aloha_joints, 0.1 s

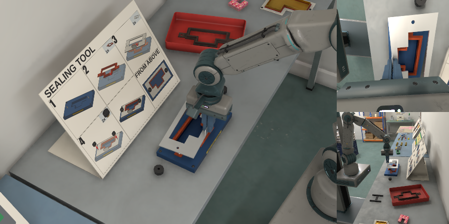R joints 25 9 40 123 -7 51 -82, 426 80 86, -1 1 -100, 98 19 0, 2. Torso joints 381. Base. Camera -48 834 1194, 41 -50 -76, -80 -60 -3
[0.442, 0.152, 0.704, 2.147, -0.114, 0.885, -1.434, 0.02, 0.381, 0.000, 0.000, 0.000]

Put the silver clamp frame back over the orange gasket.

[0.439, 0.172, 0.675, 2.179, -0.140, 0.837, -1.361, 0.00, 0.381, 0.000, 0.000, 0.000]
